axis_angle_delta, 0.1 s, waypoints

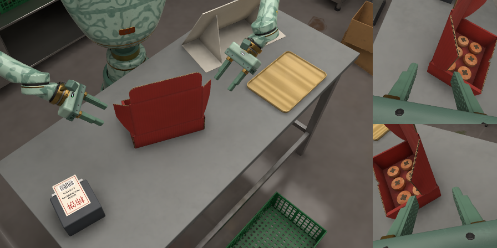R 482 -168 192, 29 72 -63, 93 -36 2, 54. L 486 244 192, 27 -73 -63, -94 -35 1, 54. Base. Camera 1238 -152 1113, -55 19 -81, 33 94 0

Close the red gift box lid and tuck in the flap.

right position: 3.2 3.1 -1.0; rotation: 0.40 -0.10 0.91 21.8
left position: 3.1 -3.2 -1.0; rotation: -0.40 -0.10 -0.91 21.4
base: 0.0 0.0 0.0
